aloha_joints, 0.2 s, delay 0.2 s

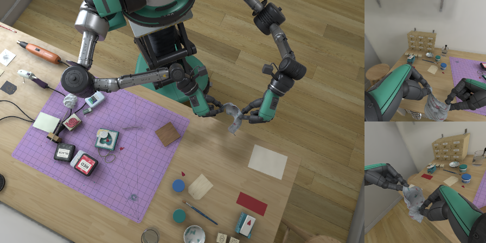R joints 90 40 -85 119 33 -60 135, 546 43 179, 23 75 -61, 92 -38 -13, 0, tips 15 39 125, 17 53 126, 7 45 63, -10 43 56, -22 42 51. L joints 68 34 -34 86 80 -73 25, 615 90 226, -21 -59 -78, -94 34 0, 0, tips 15 -37 126, 17 -50 125, 6 -45 63, -10 -43 56, -22 -42 51. Torso joints 181. Camera 761 -202 1046, -25 10 -96, 39 92 0
[1.194, 0.597, -0.594, 1.500, 1.403, -1.281, 0.442, 0.00, 0.015, -0.037, 0.126, 0.017, -0.050, 0.125, 0.006, -0.045, 0.063, -0.010, -0.043, 0.056, -0.022, -0.042, 0.051, 1.571, 0.703, -1.487, 2.081, 0.575, -1.054, 2.356, 0.00, 0.015, 0.039, 0.125, 0.017, 0.053, 0.126, 0.007, 0.045, 0.063, -0.010, 0.043, 0.056, -0.022, 0.042, 0.051, 0.181]

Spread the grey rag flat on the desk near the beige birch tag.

[1.038, 0.709, -0.525, 1.587, 1.427, -1.208, 0.441, 0.00, 0.016, -0.055, 0.120, 0.020, -0.034, 0.119, 0.006, -0.045, 0.063, -0.011, -0.042, 0.056, -0.021, -0.041, 0.051, 1.590, 0.521, -1.508, 2.105, 0.495, -1.457, 2.521, 0.00, 0.017, 0.057, 0.119, 0.019, 0.037, 0.119, 0.007, 0.045, 0.063, -0.010, 0.044, 0.055, -0.022, 0.042, 0.051, 0.181]
